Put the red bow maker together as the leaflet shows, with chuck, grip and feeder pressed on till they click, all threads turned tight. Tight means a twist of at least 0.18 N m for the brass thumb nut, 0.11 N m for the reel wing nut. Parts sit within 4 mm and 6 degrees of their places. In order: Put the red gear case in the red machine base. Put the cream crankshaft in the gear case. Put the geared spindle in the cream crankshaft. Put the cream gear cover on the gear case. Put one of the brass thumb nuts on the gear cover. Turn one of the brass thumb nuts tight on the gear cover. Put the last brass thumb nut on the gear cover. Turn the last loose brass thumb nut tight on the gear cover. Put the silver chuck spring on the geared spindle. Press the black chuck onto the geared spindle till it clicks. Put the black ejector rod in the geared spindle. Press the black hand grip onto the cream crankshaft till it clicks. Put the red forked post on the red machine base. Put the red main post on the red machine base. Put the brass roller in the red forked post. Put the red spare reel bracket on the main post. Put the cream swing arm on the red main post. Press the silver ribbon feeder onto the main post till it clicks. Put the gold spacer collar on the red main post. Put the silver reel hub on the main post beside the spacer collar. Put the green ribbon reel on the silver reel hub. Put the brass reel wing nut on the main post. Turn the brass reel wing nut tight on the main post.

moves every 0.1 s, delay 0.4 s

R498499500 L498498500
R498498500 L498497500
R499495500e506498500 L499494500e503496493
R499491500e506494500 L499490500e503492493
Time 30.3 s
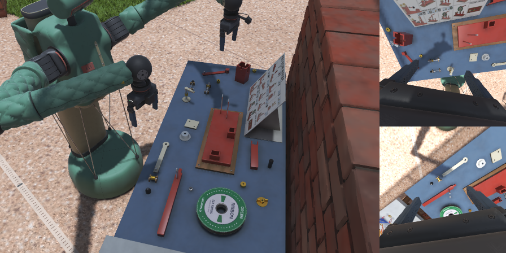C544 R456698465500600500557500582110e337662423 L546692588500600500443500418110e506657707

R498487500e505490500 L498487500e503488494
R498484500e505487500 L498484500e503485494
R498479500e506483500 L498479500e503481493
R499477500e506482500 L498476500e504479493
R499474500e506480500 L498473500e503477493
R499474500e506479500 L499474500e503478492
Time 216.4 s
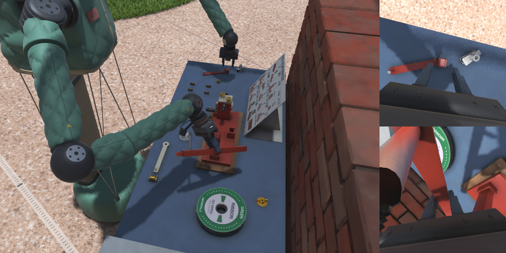C544 R526734453547579461450560562028e413666385 L559768661505597525598501478047e485638720

R513488514490484503500
R513488514490484502500
R513488515489483502500 L498498499
R512489514489484501500
R512489514489485501500
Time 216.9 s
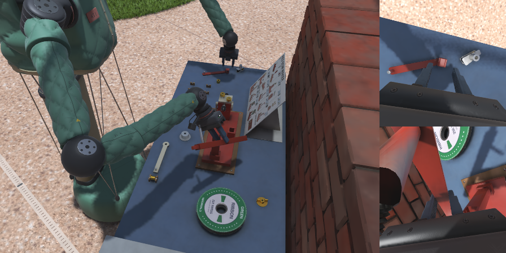C544 R534729460554576464431565533028e421663387 L559768660505597525597500478047e486637720

R509492512491488501500
R504493506496494500500
hold
hold
R498498499500500500500
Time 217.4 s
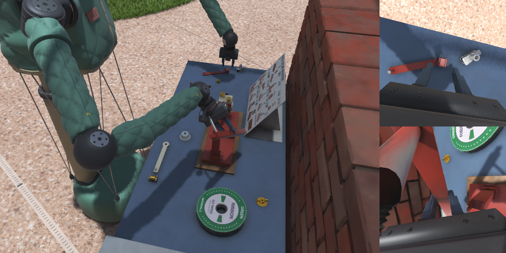C544 R542724469562571466424565496028e431659390 L559768660505597525597500478047e486637720

hold
hold
hold
R498497499
R498498498 L498498498
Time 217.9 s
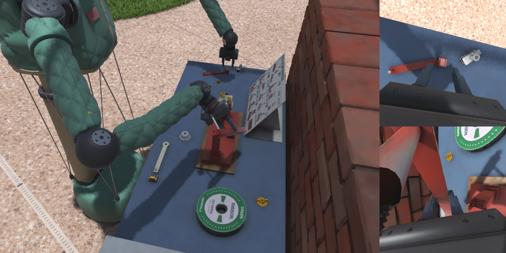C544 R542724469562571467424565495028e431658390 L559768660505597525597500478047e485637720

R498498497
hold
R498497499
hold
R499497501499499500500
R504494506495493501500
R508491512490488501500e519492508
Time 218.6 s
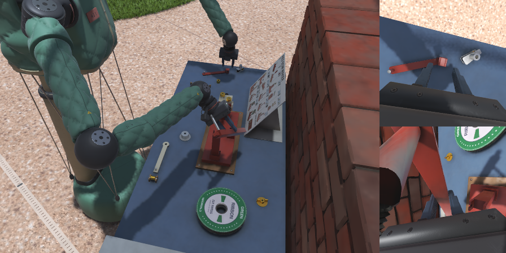C544 R542724469562571467424565495028e431658390 L559768660505597525597500478047e486637720

R511489516488485501500
R511491518488485501500
R510491518488485501500
R509491518487485501500 L499498499
R508491518487485501500 L499498499
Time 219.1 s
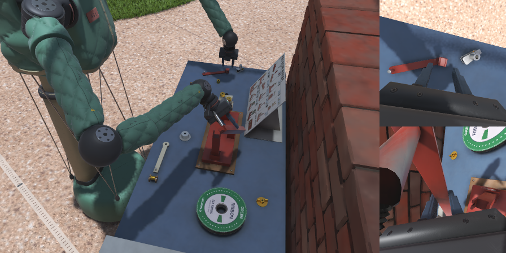C544 R546722473566568468425561476028e436655392 L559768660505597525597500478047e485638720

R507492518487486500500
R506493519487486500500
R506493521487486500500e522490514
R505494521487486500500
R503495522486486500500
